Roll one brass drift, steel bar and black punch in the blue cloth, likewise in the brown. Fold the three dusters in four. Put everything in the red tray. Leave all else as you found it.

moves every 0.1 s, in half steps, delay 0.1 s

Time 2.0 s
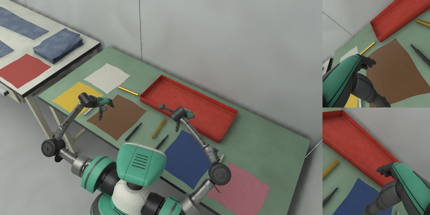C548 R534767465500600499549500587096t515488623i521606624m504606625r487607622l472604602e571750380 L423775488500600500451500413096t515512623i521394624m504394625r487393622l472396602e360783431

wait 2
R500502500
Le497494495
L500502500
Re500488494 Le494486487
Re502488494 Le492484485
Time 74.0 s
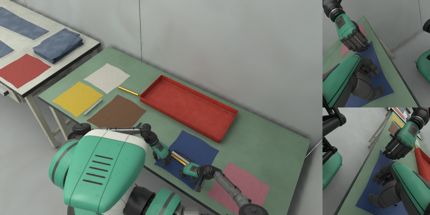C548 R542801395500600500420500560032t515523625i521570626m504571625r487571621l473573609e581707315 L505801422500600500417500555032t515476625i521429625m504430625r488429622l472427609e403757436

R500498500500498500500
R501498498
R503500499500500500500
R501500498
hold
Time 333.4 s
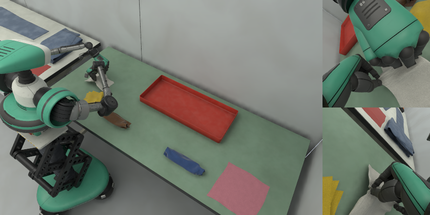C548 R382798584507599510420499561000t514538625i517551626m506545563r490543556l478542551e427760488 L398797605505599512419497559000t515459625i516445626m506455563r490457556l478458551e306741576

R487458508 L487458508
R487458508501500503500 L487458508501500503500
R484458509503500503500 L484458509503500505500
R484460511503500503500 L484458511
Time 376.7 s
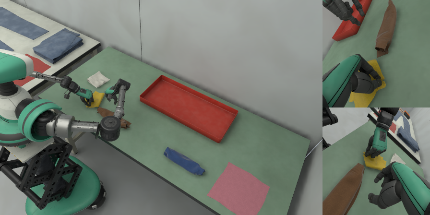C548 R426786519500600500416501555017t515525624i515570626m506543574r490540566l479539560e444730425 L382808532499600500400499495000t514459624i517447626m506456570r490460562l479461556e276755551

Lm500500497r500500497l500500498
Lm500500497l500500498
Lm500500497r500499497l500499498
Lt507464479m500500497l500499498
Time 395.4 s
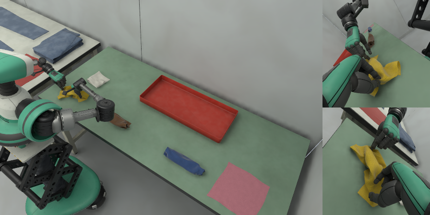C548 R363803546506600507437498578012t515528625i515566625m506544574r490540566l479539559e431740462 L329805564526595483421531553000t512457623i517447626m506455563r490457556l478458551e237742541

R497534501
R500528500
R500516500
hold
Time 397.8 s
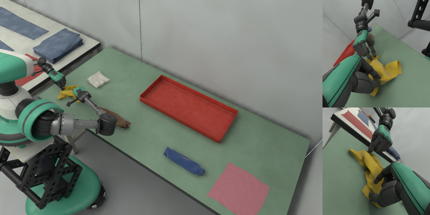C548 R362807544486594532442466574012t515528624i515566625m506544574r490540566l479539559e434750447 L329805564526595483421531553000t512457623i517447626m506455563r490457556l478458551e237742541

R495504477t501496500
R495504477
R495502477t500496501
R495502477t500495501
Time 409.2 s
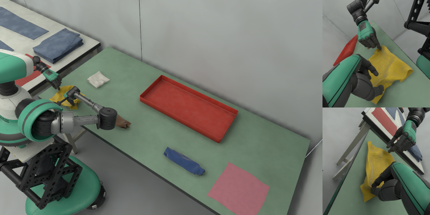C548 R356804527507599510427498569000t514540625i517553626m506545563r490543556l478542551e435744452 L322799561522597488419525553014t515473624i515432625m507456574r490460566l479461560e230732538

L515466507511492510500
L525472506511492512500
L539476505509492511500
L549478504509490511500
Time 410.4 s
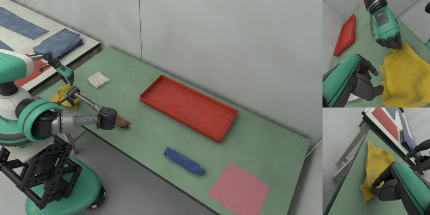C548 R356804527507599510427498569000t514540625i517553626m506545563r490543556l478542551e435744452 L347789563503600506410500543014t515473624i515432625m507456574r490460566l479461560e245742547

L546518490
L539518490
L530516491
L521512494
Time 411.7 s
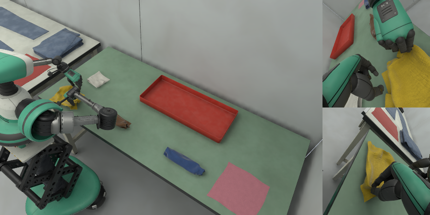C548 R356804527507599510427498569000t514540625i517553626m506545563r490543556l478542551e435744452 L359797560503600506410500545014t515473624i515432625m507456574r490460566l479461560e256749549

L508524496497504501500
L505524497497504501500
L505524497499506502500
L503524497499504502500
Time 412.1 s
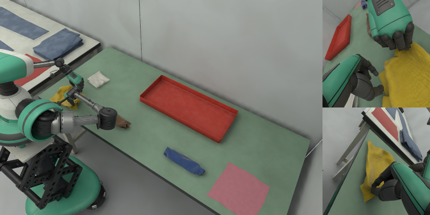C548 R356804527507599510427498569000t514540625i517553626m506545563r490543556l478542551e435744452 L360802559502600504412500548014t515473624i515432625m507456574r490460566l479461560e259752549

L501524498
L501524498
L501524498
L501520498
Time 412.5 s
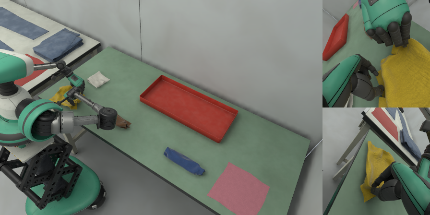C548 R356804527507599510427498569000t514540625i517553626m506545563r490543556l478542551e435744452 L360807558501600503413499549014t515473624i515432625m507456574r490460566l479461560e260754549

L501514498
L500506500
Lt500497500i500502500
Lt501493499i501506499m500500498r500500498l500500498
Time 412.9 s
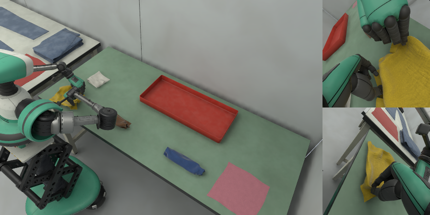C548 R356804527507599510427498569000t514540625i517553626m506545563r490543556l478542551e435744452 L361809558501600504413499549014t515474624i515433625m507456574r490460566l479461560e261755548

Lt501489497i501511497m500500497r500500497
Lt501492498i501508498m500500497r500500497l501500497
Lt501485495i502514495m500500497r500500497
Lt503476490i504522490m500500497r500500497l500500498
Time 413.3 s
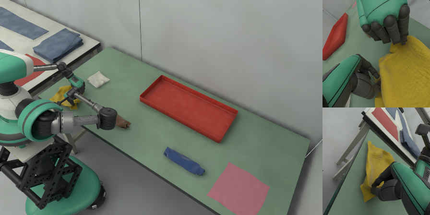C548 R356804527507599510427498569000t514540625i517553626m506545563r490543556l478542551e435744452 L361809558501600504413499549000t516463622i516443623m507456570r490460563l479461557e261755548

Lt504474487i505524487m500500497r500500497l500500498
Lt503474487i505525487m500500497r500500497l500500498
Lt503474487i505526486m500500497r500499497l500499498
Lt504473486i506527485m500500497l500499498
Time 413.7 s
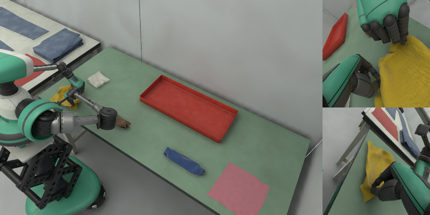C548 R356804527507599510427498569000t514540625i517553626m506545563r490543556l478542551e435744452 L360809558501600504413499549000t516459621i517445622m507456567r491460559l479460554e261755548

Lt504472486i506528485m500500497l500499498
Lm500499498r499499499l500499498
Lt504471485i506529484r499499499
Li506530483l500499499
Lt504470484r500499499
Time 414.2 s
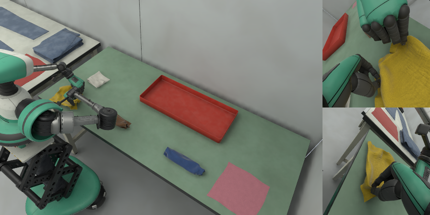C548 R356804527507599510427498569000t514540625i517553626m506545563r490543556l478542551e435744452 L360809558501600504413499549000t516459622i517445623m507455563r490458557l478458551e261755548

hold
Lr500499499
Li506531482
R500500500
hold
Lt504469483
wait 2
R496498501500498500500 L502498501500502500500
R492498504 L506494500
R487496506501496498500 L508488501503504499500
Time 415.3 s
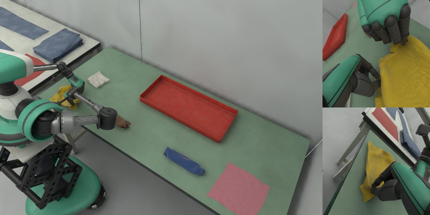C548 R356804527507599510427498568000t514540625i517553626m506545563r490543556l478542551e435744452 L361809558501600504413499549000t516459622i517445624m507455563r490457556l478458551e261755548

R483494507501494498500 L510484501503504497500
R478490507500492500500 L512480502503506497500
R478490509500492500500 L514478503503506497500
R475486511500492500500 L515474505505506497500
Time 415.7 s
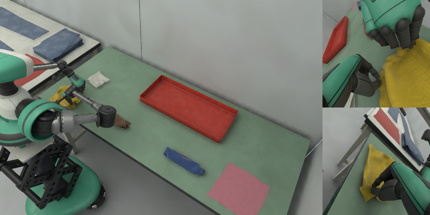C548 R352802529507599510424499565000t514540625i517553626m506545563r490543556l478542551e433744455 L363806559503600505415500552000t516459622i517445624m507455563r490457556l478458551e262754549

R475484513500490500500 L515470507506508496500e509488510
R475480513498488499500 L514468509506508496500
R477478511499490497500 L513468513506508496500
R480474510500494500500 L511468516
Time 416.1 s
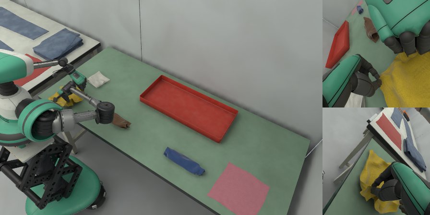C548 R347799531507599510420500559000t514540625i517553626m506545563r490543556l478542551e431743460 L366800560506599509418500557000t516459622i517445624m507455563r490457556l478458551e265753551

R485470508 L507466522
R487468506 L507466523
R487464506 L506468525
R489462507 L506470527
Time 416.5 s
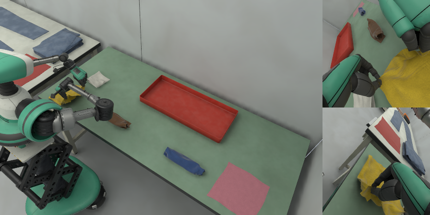C548 R344793533507599510419499558000t514540625i517553626m506545563r490543556l478542551e429741464 L368793565507599510418500558000t516459622i517445624m507455563r490457556l478458551e267751552

R491460508 L505468529
R490462505 L503468528
R489460507e494476517 L501468528
R487462508 L498470525
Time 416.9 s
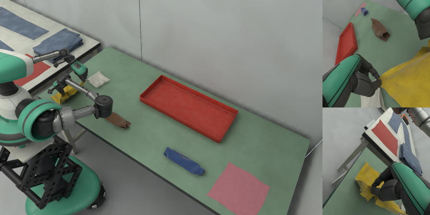C548 R342785534506599510419499558000t514540625i517553626m506545563r490543556l478542551e428738467 L369787571507599510418500558000t516459622i517445624m507455563r490457556l478458551e270749554

R486466510 L496468524
R484468509 L493468521
R484468511 L493468521i506531482
R484468511 L489468520
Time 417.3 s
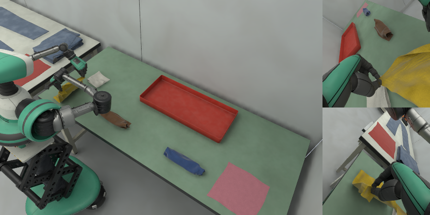C548 R339779537507599510419499558000t514540625i517553626m506545563r490543556l478542551e427734470 L368780575507599510418500558000t516459622i517445624m507455563r490457556l478458551e271746555

R481468513 L487468521
R481468513 L484466522
R481470513i508461476 L484466522
R480470514 L485468520
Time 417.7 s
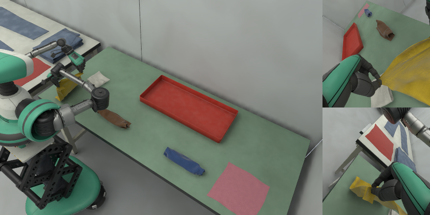C548 R336772540507599510419500558000t513540625i517552626m506545563r490543556l478542551e424731474 L365774579507599509418500558000t516459622i517446624m507455563r490457556l478458551e271744556

R478468514 L483468520
R478470514 L480468521
R480470514 L480466521
R478470514 L481468519502502501500e492480504
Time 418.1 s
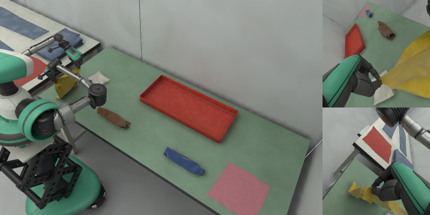C548 R332766543507599510419500558000t512541624i517552626m506545563r490543556l478542551e420728478 L361767583507599509418500558000t516459622i517446624m507455563r490457556l478458551e270741557

R478470514 L481468519
R479470512 L479470518
R479470512 L480468516
R478470514 L480470516
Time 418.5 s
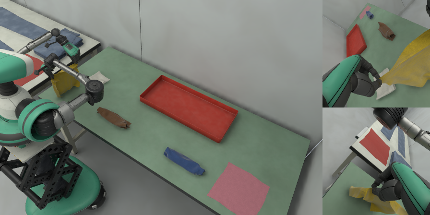C548 R328760546507599510419500558000t509542624i517551625m506545563r490543556l478542551e416725482 L357761587507599510419500558000t516459622i517446624m507455563r490457556l478458551e269737557

R478472514t513530483i506473481 L480470516t504468483
R480474514t511523488i503486489r499501500 L478472516i506531481
R481474513t511523489 L478472514
R483476513 L481476513i506532481
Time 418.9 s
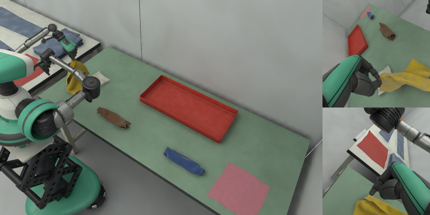C548 R324755549507599510419500558000t508557618i521530616m506547562r490543556l478542551e412722485 L353755590507599510419500558000t516459622i517445624m507455563r490457556l478458551e268735558

R486480510t507487506i496520509m500497504r500499503l501499503 L484478511
R489484509m500496507r500498506l501498505 L487482508
R489486507t512526484i504482487m500497508r500498506l501498505e489484507 L489484507
R492488506t511528484i505478485m500499501r500500499l500500499 L492488506
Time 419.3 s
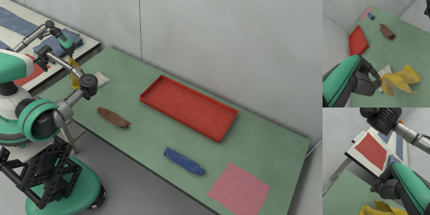C548 R321751551507599510419500558000t508550621i519539621m506544567r490542561l479540555e408720488 L350751592507599510419500558000t516459622i517445624m507455563r490457556l478458551e268733558

R492492504t509518491i503488492m500500497 L492492504
Rt506488505i498517507m500500498 L496494501
R500498500t507498501i500508504m500500498r500501497l500501498
Rt506494503i500511504m500500498
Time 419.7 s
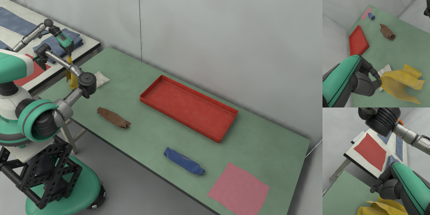C548 R320750552507599510419500558000t508551621i519539621m506545566r490542558l478540553e407718489 L349749593507599510419500558000t516459622i517445624m507455563r490457556l478458551e267732558

Ri500508503m500499500r500500499l501500500
Rt504495502m500498501r500499502l501500502 L500500500
Ri500507504m500499502r500499503l501499502
Rt504496502i501507504m500499502
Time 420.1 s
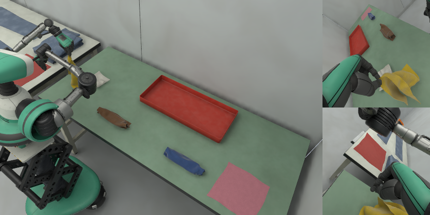C548 R320750552507599510419500558000t509550621i519541621m506544566r490542558l479541553e407718489 L349750593507599510419500558000t516459622i517445624m507455563r490457556l478458551e267732558

Rl500500501
Rr500500501l500500501
Rt503497501i501505502m500500501
hold
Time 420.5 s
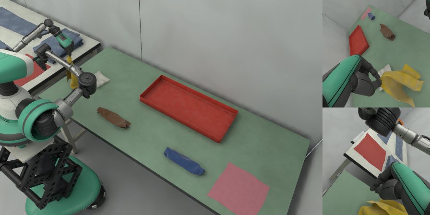C548 R320750552507599510419500558000t509549622i520543623m506544567r490542560l478540555e407718489 L349750593507599510419500558000t516459622i517445624m507455563r490457556l478458551e267732558

Ri501505502m500500501
Ri501505502
Rt502497501
hold
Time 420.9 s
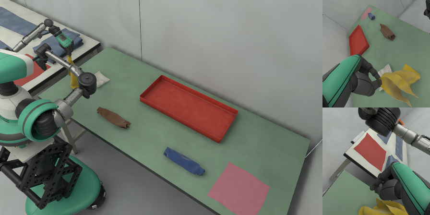C548 R320750552507599510419500558000t509549621i521544623m506544567r490542560l478540555e407718489 L349750593507599510419500558000t516459622i517445624m507455563r490457556l478458551e267732558

hold
hold
Ri501503501
hold
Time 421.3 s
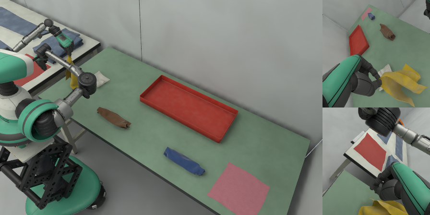C548 R320750552507599510419500558000t509549621i521545624m506544568r490542560l478540555e407718489 L349750593507599510419500558000t516459622i517445624m507455563r490457556l478458551e267732558

hold
hold
hold
hold
